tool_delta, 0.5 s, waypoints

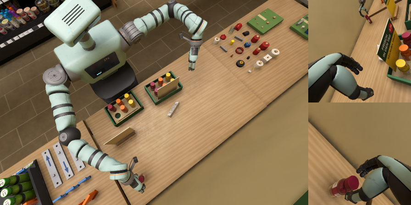R -129 838 -161, 0 100 1, 58 0 -82, 47, tips 12 8 105, 18 68 105, 4 68 106. L 168 714 475, 0 100 0, 1 0 100, 45, tips 12 -10 104, 17 -68 106, 4 -68 105. Base. Camera 956, -6 95 32, 100 6 0

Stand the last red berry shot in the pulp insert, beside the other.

R501500516500500500485t500506500i500490500m500489500 L500500500500500500501t500500500i500500500m500500500 B500500500
